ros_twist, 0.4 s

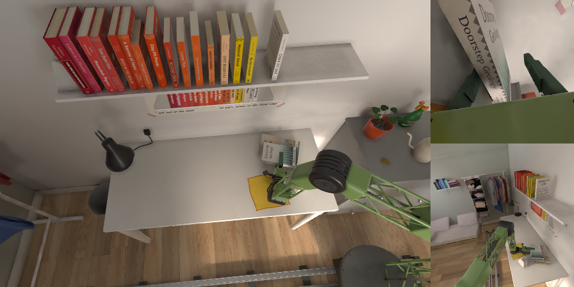R 888 -353 823, 18 -98 -7, 1 -7 100, 84. Base. Camera 989 369 2093, 20 -46 -87, -93 -37 -2

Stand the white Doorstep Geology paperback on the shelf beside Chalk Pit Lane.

twist: {linear: {x: 0.000, y: 0.000, z: 0.001}, angular: {x: 0.00, y: 0.00, z: 0.00}}
gripper: {position: 0.044}
cmd_vel: {linear: {x: 0.000, y: 0.000}, angular: {z: 0.000}}
